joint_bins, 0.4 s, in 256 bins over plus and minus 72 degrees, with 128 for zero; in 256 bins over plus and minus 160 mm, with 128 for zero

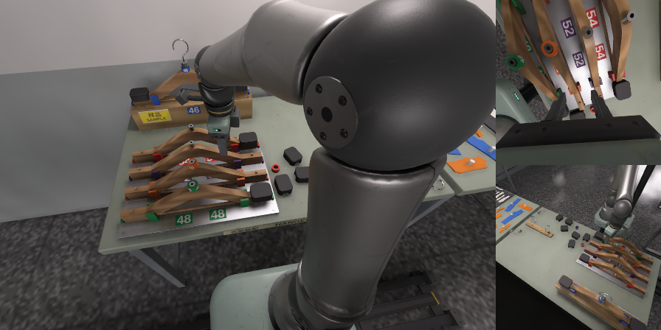R joints -28 7 -10 113 0 60 -58, 436 132 181, 2 -1 -100, 97 -24 2, 46. Torso joints 422. Base. Camera 7 138 627, 61 -10 -79, -16 -99 0

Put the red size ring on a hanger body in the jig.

146 135 123 141 133 109 80 107 128 128 128 128
